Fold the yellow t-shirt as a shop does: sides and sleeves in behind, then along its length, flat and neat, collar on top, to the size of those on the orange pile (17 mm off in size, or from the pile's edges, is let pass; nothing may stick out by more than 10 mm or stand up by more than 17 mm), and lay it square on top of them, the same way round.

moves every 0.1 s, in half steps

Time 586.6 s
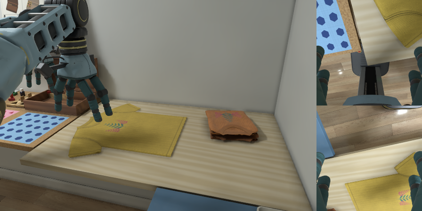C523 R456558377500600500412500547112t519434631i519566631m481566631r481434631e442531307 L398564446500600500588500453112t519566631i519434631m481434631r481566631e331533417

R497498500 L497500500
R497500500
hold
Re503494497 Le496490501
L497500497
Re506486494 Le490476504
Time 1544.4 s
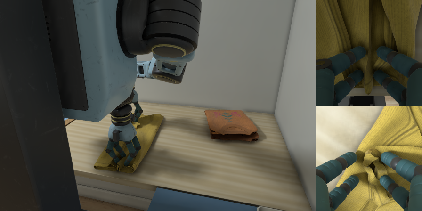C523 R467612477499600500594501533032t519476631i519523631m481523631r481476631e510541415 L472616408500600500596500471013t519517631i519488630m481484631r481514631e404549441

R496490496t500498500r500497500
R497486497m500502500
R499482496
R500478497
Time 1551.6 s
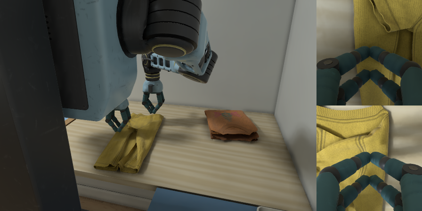C523 R494603480500600500598500482000t519495631i519508631m481506631r481494631e530540412 L461609450500600500598500481000t519507631i519494631m481495631r481508631e386537447

R499516487 L500510500i500505498
R499518487 L501512501
R497522486500502500500m500496498r500504498 L501514501t500498499
R497524486 L503516500m500504498
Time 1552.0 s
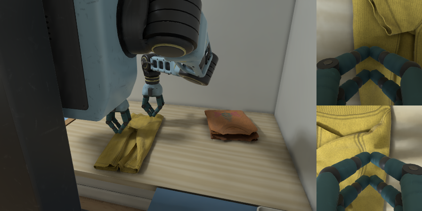C523 R493606478500600500598500482000t519495631i519508631m481506631r481494631e530541411 L461611451500600500598500481000t519507631i519494631m481495631r481508631e387538447

R499526484 L501516501
R500526486 L501516501i500504498r500496498
R499526487 L500516500
R499524490i500497498 L501514499
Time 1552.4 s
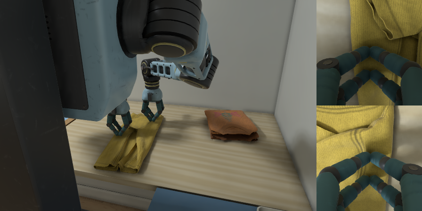C523 R493611476500600500598500481000t519495631i519508631m481506631r481494631e530543410 L461614451500600500598500481000t519507631i519494631m481495631r481508631e388539447

R497520491 L501512499t500493497i500513494m500513494r500489495
R499518493t500508496i500489495m500489494r500511494 L500510500t500482489i500529481m500529481r500473483
R500514494t500519488i500473483m500473482r500527482 L500508500t500473481i500540466m500539466r500461468
R499512496t500528480i500462469m500462468r500538468 L500506500t500472481i500540465m500539465r500460467
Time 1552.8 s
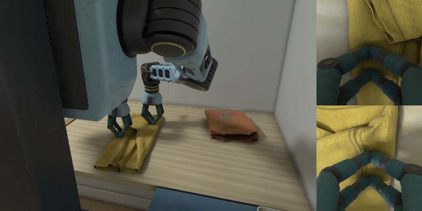C523 R493614475500600500598500481000t519497630i519507630m481505630r481495630e530545409 L461616452500600500598500481000t519505629i519496630m481497630r481507630e388540446

R500506497t500528480i500461468m500461467r500539467 L501504499m500539465
Rt500527481
hold
Rt500527481i500460468 Lt500473482i500541465
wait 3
R501500499
R503500497
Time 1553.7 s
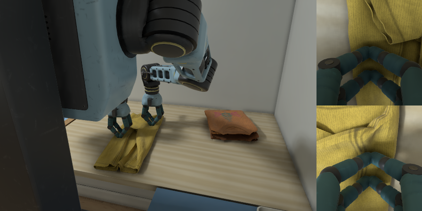C523 R493615475500600500598500481000t519498629i519507630m481505630r481495630e529545409 L461616452500600500598500481000t519505629i519496631m481498630r481507630e388540446

R506500497
R507500496
R509500497
R509500497
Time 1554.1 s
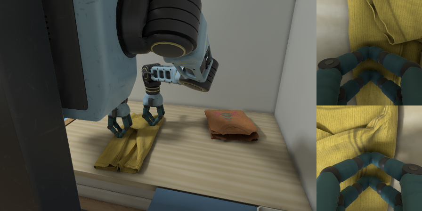C523 R494615475500600500598500481000t519498629i519507630m481504630r481495630e530545409 L461616452500600500598500481000t519505629i519496631m481498630r481507630e388540446

R509498497
R507498496
R507498496
R506500497
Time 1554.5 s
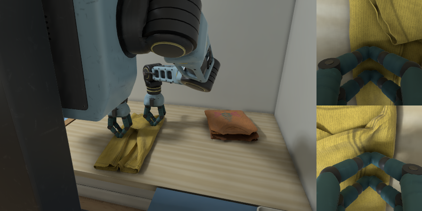C523 R495615475500600500598500481000t519498629i519507630m481504630r481495630e531545408 L461616452500600500598500481000t519505629i519496631m481498630r481507630e388540446

R506500497
hold
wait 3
R499500499
hold
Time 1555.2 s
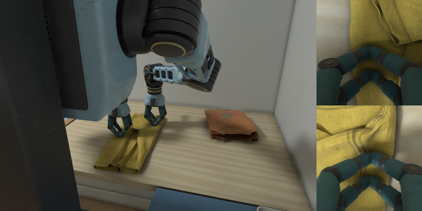C523 R496615474500600500598500481000t519498629i519507630m481504630r481495630e532545408 L461616452500600500598500481000t519505629i519496631m481498630r481507630e388540446

R497500500
R496498499
R494498500
R492498500
